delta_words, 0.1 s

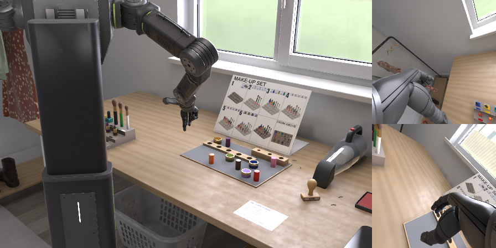R 1 605 1540, -1 100 -1, 21 1 98, 51, tips 13 7 105, 20 71 105, 6 70 105, -8 34 55, -18 33 50. L -489 160 1829, 0 100 0, 13 0 -99, 81, tips 13 10 103, 18 -89 104, 3 -90 105, -11 -90 102, -24 -88 86. Base. Camera 1511, 0 36 93, 100 0 0

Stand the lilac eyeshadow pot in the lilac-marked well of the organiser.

R right 43 down 11 near 29 cw 4 close 1t500500500i500500500m500500500r500499499l501500499 L right 0 tipaway 0 B500500500
